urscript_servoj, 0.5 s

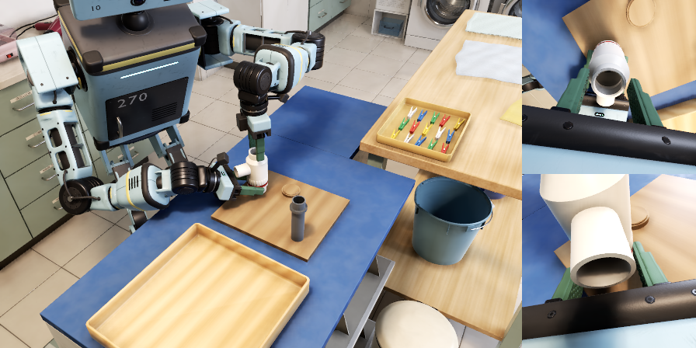R joints 63 9 -48 96 -117 50 -33, 503 129 36, 19 90 -39, 98 -20 1, 57. L joints 121 33 -82 101 -88 99 144, 505 137 150, 1 1 -100, 97 -26 0, 50. Torso joints 369. Base. Camera 1324 -374 829, -66 42 -62, 55 83 -2
servoj([1.0965, 0.1611, -0.8308, 1.6720, -2.0402, 0.8749, -0.5677]) # right
rq_move(124) # right
servoj([2.1106, 0.5696, -1.4245, 1.7690, -1.5344, 1.7326, 2.5113]) # left
rq_move(139) # left
set_torso([0.369])
set_base([0.000, 0.000, 0.0000])

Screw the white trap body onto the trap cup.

servoj([1.0962, 0.1609, -0.8306, 1.6716, -2.0394, 0.8747, -0.5680]) # right
rq_move(144) # right
servoj([2.1081, 0.5705, -1.4210, 1.7711, -1.5369, 1.7336, 2.4011]) # left
rq_move(181) # left
